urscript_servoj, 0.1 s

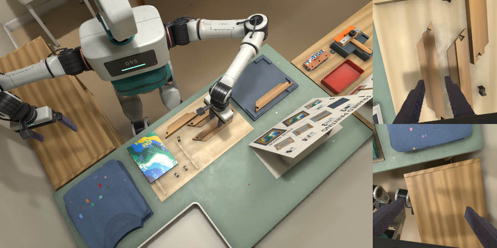R joints 131 81 -97 120 114 -115 44, 310 -370 206, 0 0 -100, 0 -100 0, 128. L joints 119 59 -116 114 -77 84 -19, 412 283 75, 0 0 -100, -94 -35 0, 42. Torso joints 262. Base. Camera 764 84 1027, -37 6 -93, 29 95 -5
servoj([2.2789, 1.4060, -1.6864, 2.0905, 1.9867, -2.0083, 0.7734]) # right
rq_move(0) # right
servoj([2.0732, 1.0372, -2.0237, 1.9835, -1.3512, 1.4652, -0.3337]) # left
rq_move(171) # left
set_torso([0.262])
set_base([0.000, 0.000, 0.0000])

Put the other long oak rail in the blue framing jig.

servoj([2.0618, 1.0401, -2.0268, 1.9862, -1.3617, 1.4529, -0.3339]) # left
set_base([0.000, 0.000, 0.0002])
